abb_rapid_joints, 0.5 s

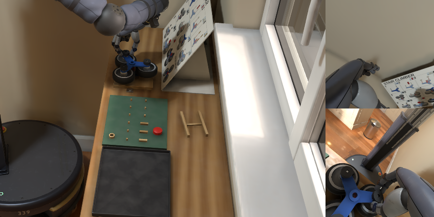R joints 53 22 -76 74 90 -99 -121, 427 -106 838, 0 1 -100, -99 17 0, 24, tips 15 27 125, 24 66 125, 7 66 125, -10 40 66, -21 39 59. L joints 87 -7 -36 71 26 -115 41, 611 -23 1312, 0 0 -100, -100 0 0, 96, tips 15 12 123, 21 -106 124, 4 -106 125, -13 -107 122, -28 -104 102. Torso joints 782. Camera 111 -1605 1815, 24 74 -63, 97 -24 8
T_ROB_R: MoveAbsJ [53.3,22.2,-75.9,73.7,89.6,-98.7,-120.8], vmax, fine, tool0;
T_ROB_R: g_MoveTo 24.1;
T_ROB_R: Set_thumb [15.4,27.3,124.8];
T_ROB_R: Set_index [23.6,66.4,125.4];
T_ROB_R: Set_middle [6.8,66.5,125.1];
T_ROB_R: Set_ring [-10.0,39.9,65.9];
T_ROB_R: Set_little [-21.5,38.8,59.5];
T_ROB_L: MoveAbsJ [87.1,-6.6,-36.5,71.4,25.9,-115.1,41.1], vmax, fine, tool0;
T_ROB_L: g_MoveTo 96.0;
T_ROB_L: Set_thumb [15.0,12.0,123.1];
T_ROB_L: Set_index [21.1,-105.7,124.2];
T_ROB_L: Set_middle [4.0,-106.2,125.3];
T_ROB_L: Set_ring [-12.5,-106.9,121.5];
T_ROB_L: Set_little [-28.1,-104.4,102.2];
Set_torso [781.9];

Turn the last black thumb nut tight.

T_ROB_R: MoveAbsJ [45.3,31.6,-66.4,83.2,90.9,-81.8,-91.0], vmax, fine, tool0;
T_ROB_R: g_MoveTo 4.6;
T_ROB_R: Set_thumb [16.7,40.0,121.8];
T_ROB_R: Set_index [23.1,60.5,124.4];
T_ROB_R: Set_middle [5.7,60.4,124.0];
T_ROB_R: Set_ring [-10.0,39.9,63.9];
T_ROB_R: Set_little [-21.0,39.2,58.9];
T_ROB_L: MoveAbsJ [87.1,-6.5,-36.4,71.5,26.0,-115.1,41.1], vmax, fine, tool0;
